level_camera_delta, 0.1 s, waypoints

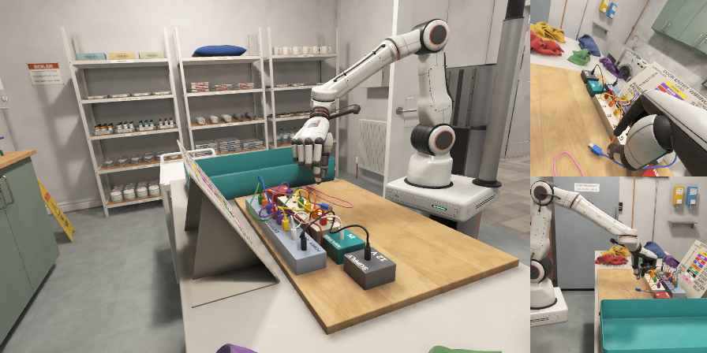R 156 266 853, 1 98 -18, -49 -15 -86, 6, tips 21 47 176, 22 86 178, 9 62 105, -14 57 94, -30 56 84. Base. Camera 388, -2 29 96, 100 6 0

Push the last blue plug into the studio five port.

R510517506503508490501t500500500i500500500m500500499r500500500l500500500 B500500500
